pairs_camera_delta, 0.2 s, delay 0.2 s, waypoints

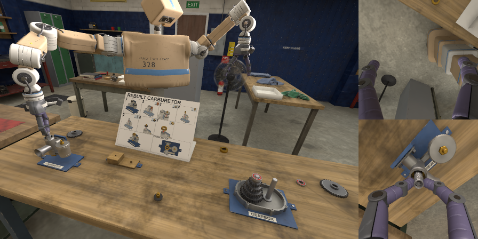R -572 52 702, -5 90 44, 47 41 -78, 11, tips 0 -13 146, 0 14 146. L 318 -250 890, -5 90 44, -96 7 -27, 126, tips 0 75 146, 0 -74 147. Base. Camera 544, 5 -90 -44

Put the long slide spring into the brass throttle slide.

R: position x=-1 y=+10 z=+6 rotation rx=-0.1 ry=+0.0 rz=-0.1 grip=-11 thumb thumb_x=+0 thumb_y=+9 thumb_z=-4 index index_x=+0 index_y=-16 index_z=-6 | L: position x=+0 y=+0 z=+0 | base forward=+0 left=+0 turn_left=+0.0
